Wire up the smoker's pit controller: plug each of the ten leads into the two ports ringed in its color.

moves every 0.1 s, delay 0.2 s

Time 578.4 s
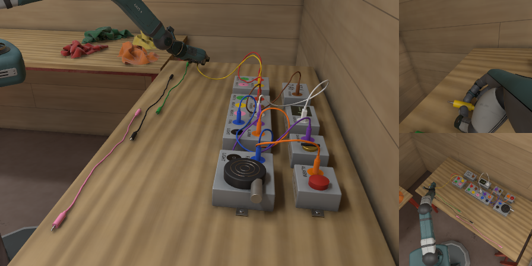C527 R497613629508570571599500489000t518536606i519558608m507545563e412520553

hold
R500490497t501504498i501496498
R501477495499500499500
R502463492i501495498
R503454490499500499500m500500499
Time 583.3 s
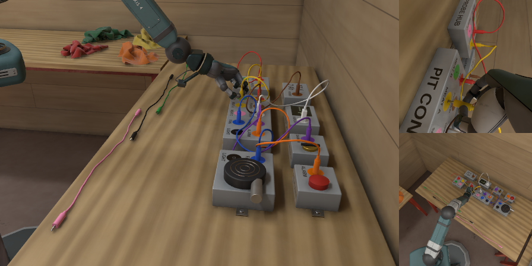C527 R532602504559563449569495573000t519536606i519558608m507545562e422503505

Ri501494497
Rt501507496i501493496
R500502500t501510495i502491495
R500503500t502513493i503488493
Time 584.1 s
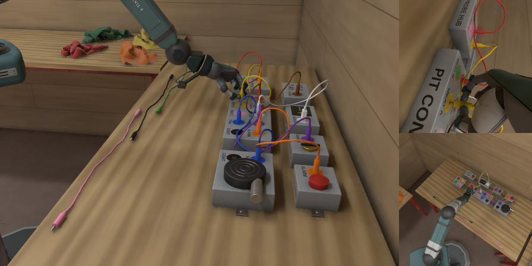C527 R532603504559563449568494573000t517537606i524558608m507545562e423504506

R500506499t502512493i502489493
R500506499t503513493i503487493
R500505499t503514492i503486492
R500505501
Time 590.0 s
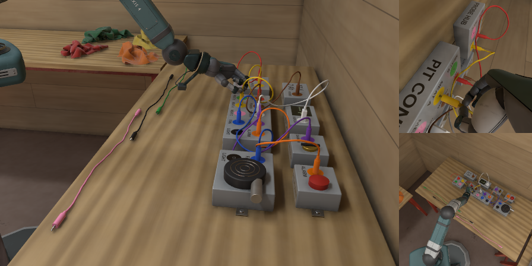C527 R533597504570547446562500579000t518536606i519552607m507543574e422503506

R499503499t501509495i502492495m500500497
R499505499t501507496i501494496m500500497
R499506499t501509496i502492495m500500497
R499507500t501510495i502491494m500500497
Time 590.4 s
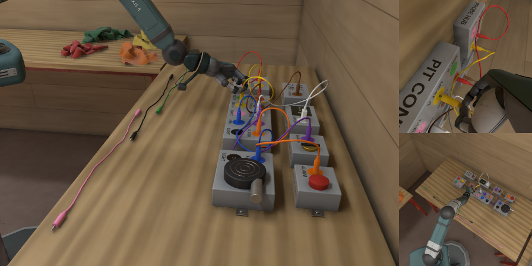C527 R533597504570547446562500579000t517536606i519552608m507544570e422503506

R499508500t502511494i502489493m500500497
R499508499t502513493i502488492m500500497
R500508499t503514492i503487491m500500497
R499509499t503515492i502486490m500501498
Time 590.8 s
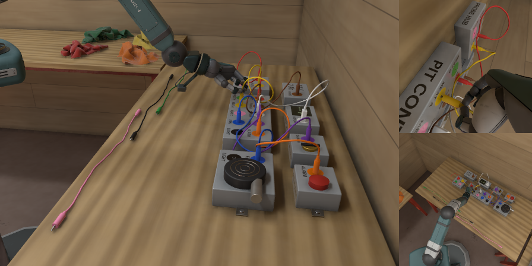C527 R533598504570547446562499579000t516537606i519552608m507544566e422503506

R498509500m500501498
R498510500
R498510499
R499511498
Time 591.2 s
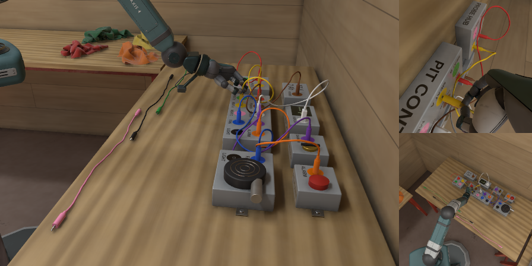C527 R533598504570546446562499579000t515537605i519552608m507545563e423504506

hold
R499508499
hold
hold
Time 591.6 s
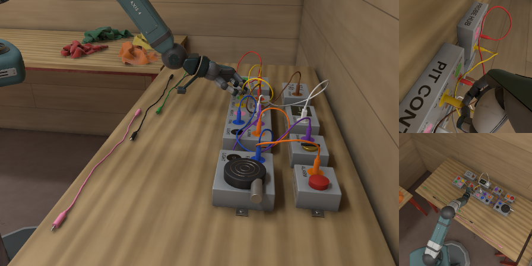C527 R533599504570546446562499579000t515538605i519552608m507545563e423505506

R499505500
R499502500t504513493
R500501500t504509495i502492493m500500503
Rt503499500i500503498m499499506
Rt502492501i499512499m499499509
R500502500t502491502i499513500m500500504
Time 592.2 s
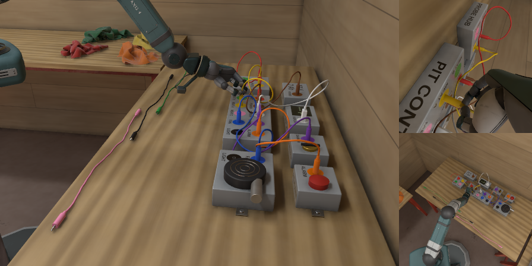C527 R532599504570547446562500579000t515537605i519552608m507545563e423504506

Rt501492501m500500502
Rt500497500i499503500m500500502
Rm500500504
Ri500499500
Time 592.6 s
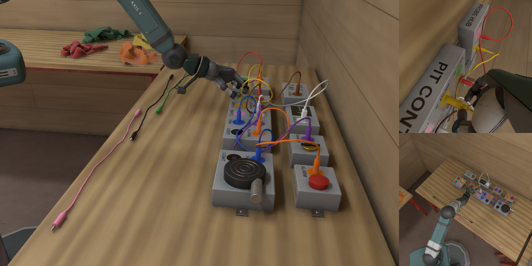C527 R532600504569547446562500579010t518529607i518565607m506544570e423504506

hold
hold
R495496503
R490490507500499500500
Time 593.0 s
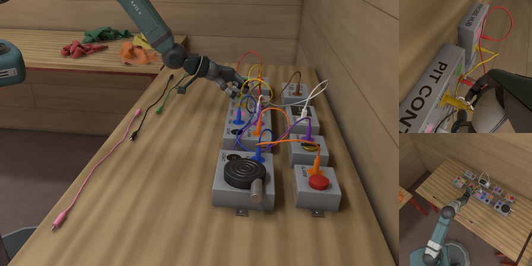C527 R532600504570547446562500579011t518529606i518565607m506544574e423504506

R485482511500498500500
R480478512500498500500
R467478509500498500500t500504499i500497499m500500499
R454480504t500501500i499500500m500500501
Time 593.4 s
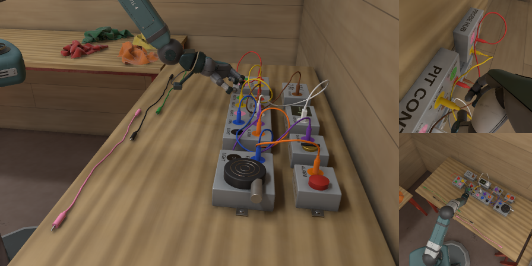C527 R529596507570547447560500580011t517529606i518565607m506544574e420499507

R443482501t501505498i501495498m500500499
R438486499502500502500t500499500i500500501m500500501
R441494499509504505500t501504499i501495499m500500499
R451502499517508509500t500499501i500501501m500500501
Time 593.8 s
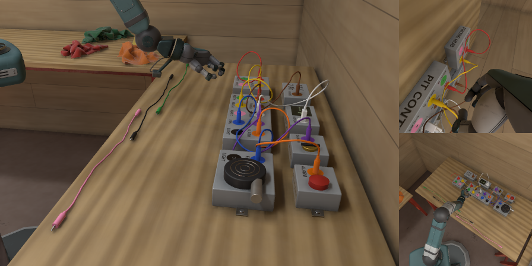C527 R511587509572547448559500581007t518531606i518563607m506544574e410485508

R464509500522511511500
R474513500524514513500
R479515501524515513500
R480515501524516513500
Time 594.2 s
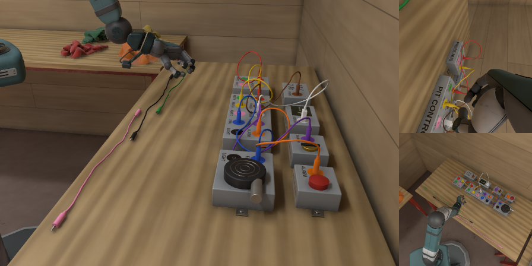C527 R489587510561564454567490574006t518532606i518562607m506544574e399475507

R480515502523518513500
R479515502523518513500
R477516502522519512500
R475517503521520512500
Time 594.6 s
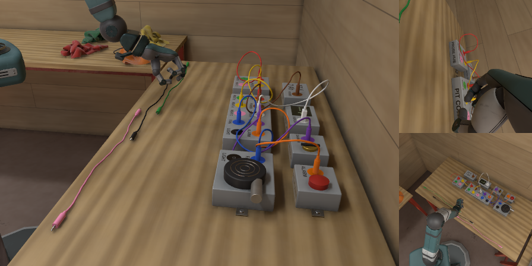C527 R480595511537587469584482551007t518531606i518563607m506544574e397474507

R476517503520520512500
R477517503518519511500
R480515502515517509500
R483512502512515508500
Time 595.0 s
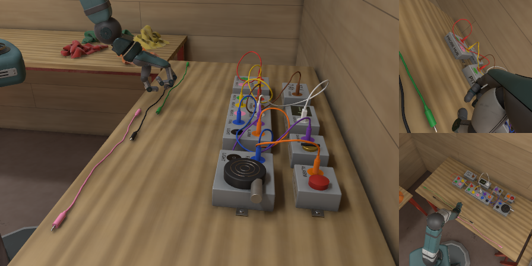C527 R469602513515598491597487520007t518531606i518563607m506544574e397473506

R487509501509512506500
R491507501506509505500
R495504501503505503500
hold
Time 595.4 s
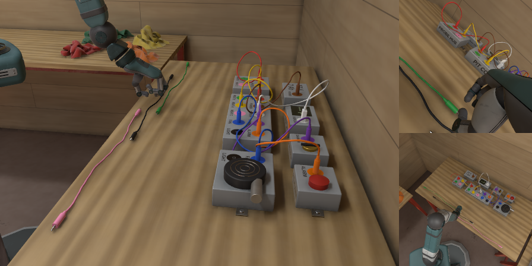C527 R461607514503600507600497496007t518531606i518563607m506544574e398474506

R499500500500500500500
hold
R501501500
R506505502499499500500
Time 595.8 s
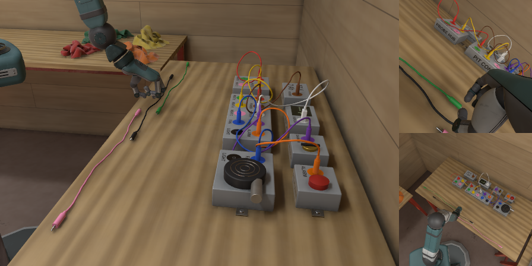C527 R459608515501599510600500492007t518531606i518563607m506544574e398474506

R511510504498497500500
R515516505498496500500
R516520505498496500500
R512521504498497500500
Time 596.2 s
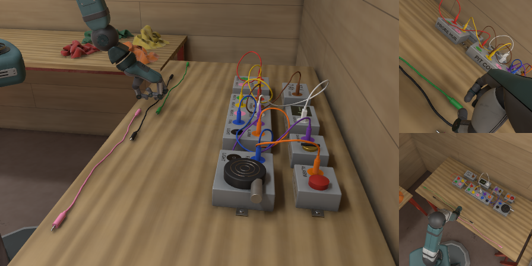C527 R462611515500600509600500494007t518531606i518563607m506544574e401476506

R506519502499498500500
R501514501
R500509500t500504500i500496500
R500504500t500502500i500498500m500500499
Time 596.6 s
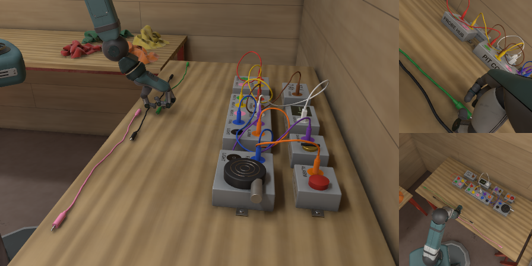C527 R467619517500600507600501499007t518531606i518563607m506544574e408484508

Rt500503500i500497500m499500500
Rt500501499i500498499m500500499
Rt500504498i501495498m500500497
Rt500507497i501493497
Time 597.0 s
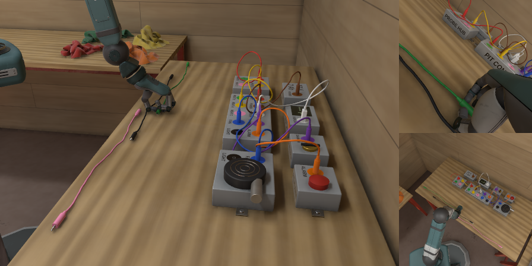C527 R467621517500600507600500499003t518534606i518560607m506544574e410485508

R500501500499499499500m500500497
R500500500496495498500t501507497i501494498m500500497
R500500500493490496500m500500497
R500500500489485494500t501507497m500500497
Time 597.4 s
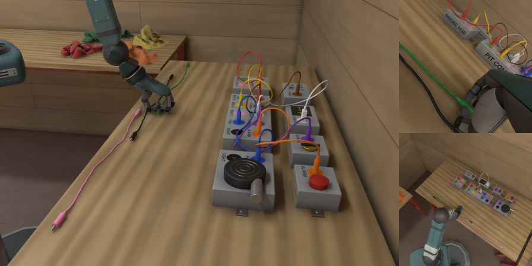C527 R467621517500600507600500499000t518536605i519558606m506544571e410486508

R500500501486482493500t501505498m500500497
R500500501484480492500t500504499i500496499m500500497
R500501501483479491500t500502499i500497499m500500497
R499501501482479490500t500501500i501498500m500501498
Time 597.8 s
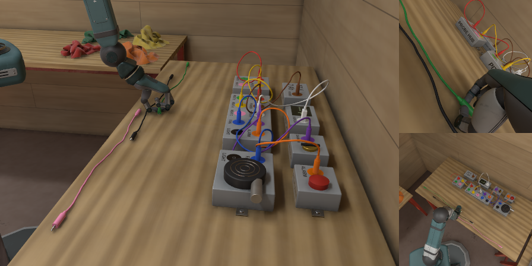C527 R467621516508599493598493519000t518536605i519558607m506544567e410486509

R499502501481479490500t499500500i500498499m500501500
R499502501481480490500i500498499m500500502
R500502501481481490500t499499501i500498499m500500503
R500502501481482490500t500499501m500499503
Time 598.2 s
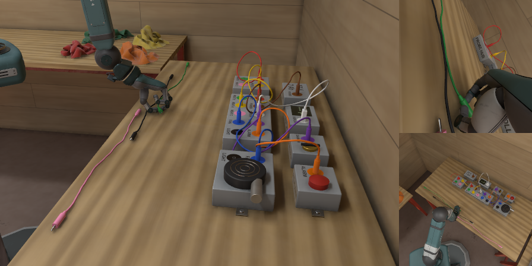C527 R467621516527592473586489550000t518536605i518559608m506544564e412487510

R499502501482484491500t500500501m500500503
R499502501484487492500
R499502500487490494500t501502500i501496498
R500501500493494497500t501505498i501494497m500500499
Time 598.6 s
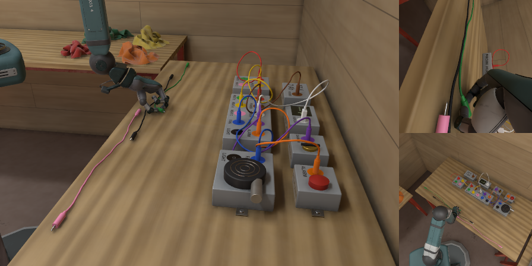C527 R468620516548578460569495572001t518535605i518559608m506544568e414491512

R500499500497498499500t501508497i502492496m500500497
R500494500
R500489500t501507497i501493497m500500497
R500484500m500500497
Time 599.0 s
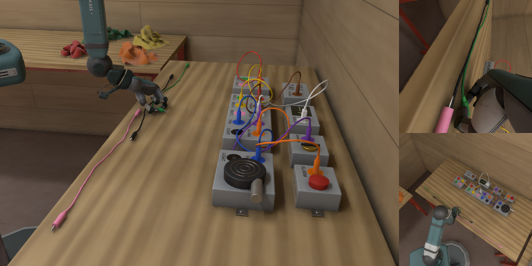C527 R468619516557570456561500579001t518535606i519558607m506544567e415492513

R500481500m500501498
R500487500m500501498
hold
hold
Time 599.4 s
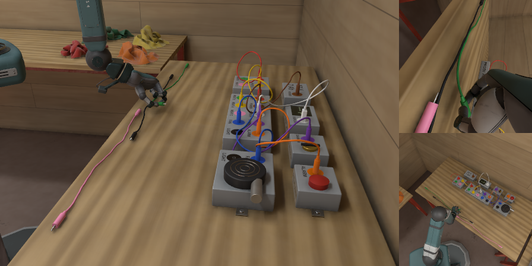C527 R468613516557569456561500579001t518535606i518558607m506544564e410487513

Ri501493496
R500498500t501508496i502492496
R502489501501500500500
R504477503502501500500
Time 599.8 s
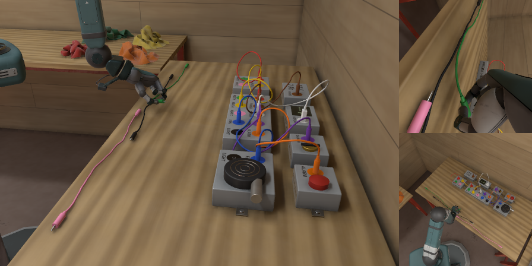C527 R468612516557569456561500579001t518535606i518558607m506545563e410485512

R508464506503501500500
R513456509505502500500
R526457518510504501500
R540464527514506501500
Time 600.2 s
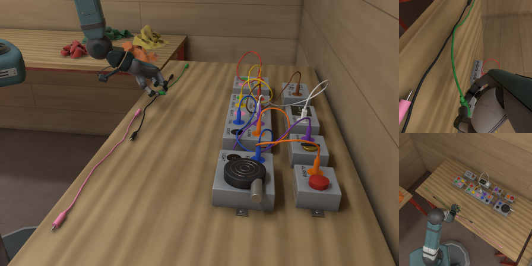C527 R470603517556571457562498579001t518535606i520557607m506545563e403479512

R550478534518507501500
R554489537521509502500
R555494538523511502500
R553494536525512502500
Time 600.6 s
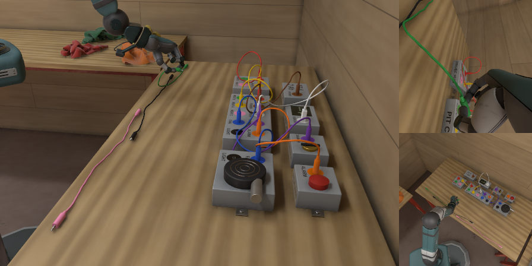C527 R485589528552579467568485572001t518535606i520557607m506545563e396474513

R544493530526513502500
R535493522527515503500
R529494516528515503500
R527494514528515503500
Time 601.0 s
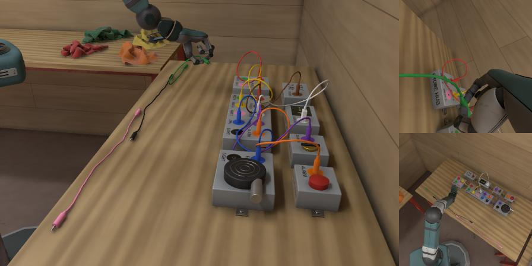C527 R506586543544589488580467550001t518535606i520557607m506545563e405482517

R526494512528515503500
R526495511528515503500
R526495510528515503500
R526495509528514503500
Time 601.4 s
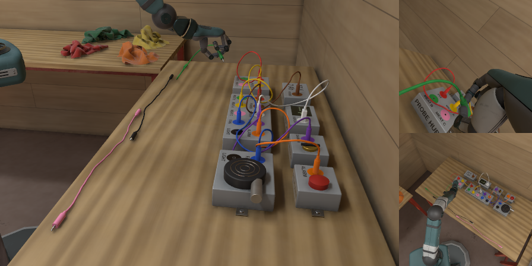C527 R518584550540591515590458515001t518535606i520557607m506545563e410488519

R526496508528514503500
R525497507528514503500
R525499507529513503500
R524502506528513503500
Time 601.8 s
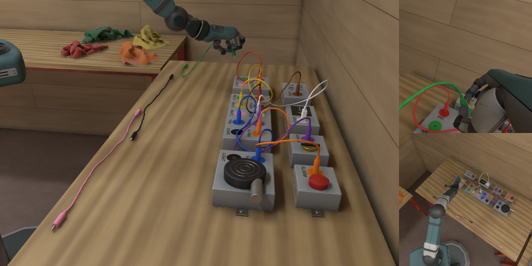C527 R529581555541581542591465479001t518535606i520557607m506545563e415495520

R521513505525511503500
R517523504520509502500
R512526502515506501500
R507523501509504500500
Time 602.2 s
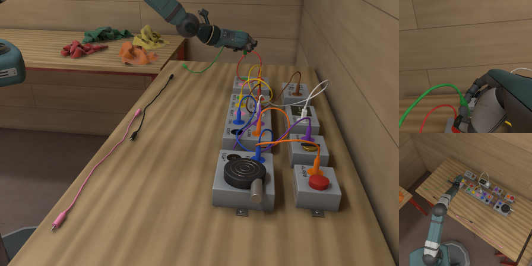C527 R539582559547562563586483452001t518535606i520557607m506545563e421504521

R503513500504502500500
hold
hold
hold
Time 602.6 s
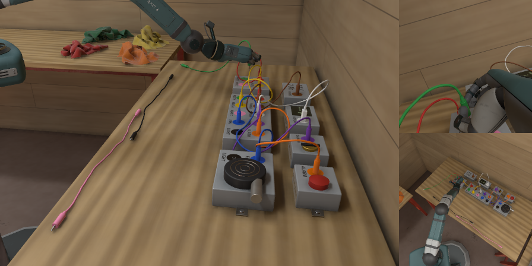C527 R543591560550553569583492445001t518535606i520557607m506545563e425514522

hold
R498503504501500501500
R496507510502499501500
R494513515502499502500
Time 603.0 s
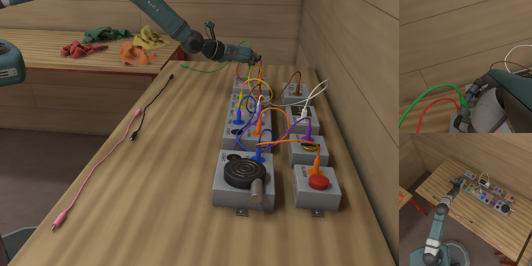C527 R543591560550553569583492445001t518535606i520557607m506545563e425514522

R493516516502498502500
R495518511
R498516504
R500512501
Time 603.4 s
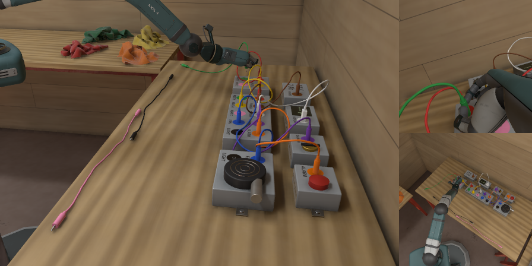C527 R541596566548552571584496446001t518535606i520557607m506545563e425517524

R500507500
R499506500
R500505500
R500505500
